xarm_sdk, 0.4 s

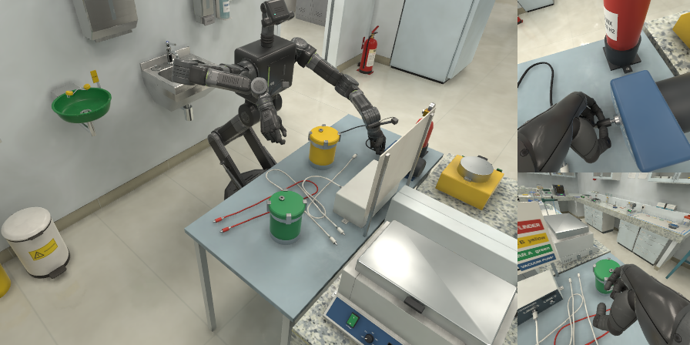R 467 -400 300, 43 30 -85, 57 -82 0, 14, tips 17 26 106, 17 68 108, 6 43 74, -10 40 66, -21 39 59. L 648 122 29, 40 -34 -85, 11 -91 41, 1, tips 16 -35 105, 18 -57 107, 7 -45 63, -10 -43 56, -22 -42 51. Base. Camera 1192 -1326 1126, -52 56 -64, 73 68 0
right.set_servo_cartesian([467.0, -399.7, 300.1, 179.9, -31.7, 35.1])
right.set_gripper_position(128)
right.move_thumb(17.0, 26.1, 106.3)
right.move_index(17.4, 67.8, 108.0)
right.move_middle(6.2, 43.3, 74.0)
right.move_ring(-10.0, 40.2, 65.6)
right.move_little(-21.0, 38.8, 59.3)
left.set_servo_cartesian([648.5, 121.7, 29.4, 154.5, -18.7, 15.6])
left.set_gripper_position(11)
left.move_thumb(15.7, -34.9, 105.4)
left.move_index(18.5, -57.3, 107.4)
left.move_middle(6.5, -45.1, 63.0)
left.move_ring(-10.1, -42.9, 56.0)
left.move_little(-21.8, -41.7, 50.9)
base.move(0.0, 0.0, 0.0)

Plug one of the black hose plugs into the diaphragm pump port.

right.set_servo_cartesian([466.5, -399.8, 300.3, 179.9, -31.7, 35.1])
right.set_gripper_position(131)
right.move_index(17.3, 67.7, 108.0)
right.move_middle(6.2, 43.6, 73.8)
right.move_ring(-10.1, 40.3, 65.7)
right.move_little(-20.7, 38.6, 59.2)
left.set_servo_cartesian([659.7, 120.8, 30.5, 154.6, -18.6, 18.1])
left.set_gripper_position(0)
left.move_thumb(20.7, -55.9, 92.4)
left.move_index(23.4, -36.7, 92.7)
left.move_middle(6.6, -44.8, 62.2)
left.move_ring(-10.6, -43.4, 55.2)
left.move_little(-21.9, -42.3, 50.3)
base.move(0.1, 0.1, 0.0)
